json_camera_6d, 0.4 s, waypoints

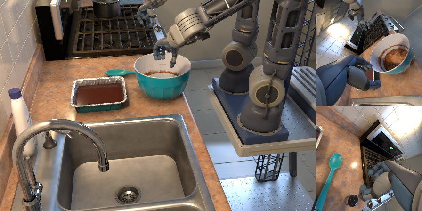R -51 -349 1472, 0 83 55, -82 -31 48, 22, tips 13 15 95, 14 63 97, 5 37 61, -8 34 54. L 31 -156 1191, -7 77 64, 57 55 -61, 43, tips 13 -14 105, 18 -68 105, 4 -72 105, -10 -71 102. Camera 1654, 0 -84 -55
{"right": {"position": [-0.051, -0.349, 1.472], "rotation": [-0.572, 0.454, -0.683, -0.821, -0.313, 0.478], "gripper": 0.022, "thumb": [0.013, 0.015, 0.095], "index": [0.014, 0.063, 0.097], "middle": [0.005, 0.037, 0.061], "ring": [-0.008, 0.034, 0.054]}, "left": {"position": [0.031, -0.156, 1.191], "rotation": [0.821, -0.321, 0.472, 0.567, 0.555, -0.609], "gripper": 0.043, "thumb": [0.013, -0.014, 0.105], "index": [0.018, -0.068, 0.105], "middle": [0.004, -0.072, 0.105], "ring": [-0.010, -0.071, 0.102]}}

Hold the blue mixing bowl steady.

{"right": {"position": [-0.054, -0.331, 1.475], "rotation": [-0.725, 0.384, -0.571, -0.688, -0.398, 0.607], "gripper": 0.029, "thumb": [0.013, 0.010, 0.090], "index": [0.013, 0.066, 0.092], "middle": [0.005, 0.036, 0.062], "ring": [-0.008, 0.034, 0.055]}, "left": {"position": [0.046, -0.146, 1.234], "rotation": [0.949, -0.179, 0.261, 0.314, 0.633, -0.707], "gripper": 0.035, "thumb": [0.013, -0.024, 0.103], "index": [0.018, -0.061, 0.104], "middle": [0.004, -0.068, 0.104], "ring": [-0.010, -0.067, 0.102]}}
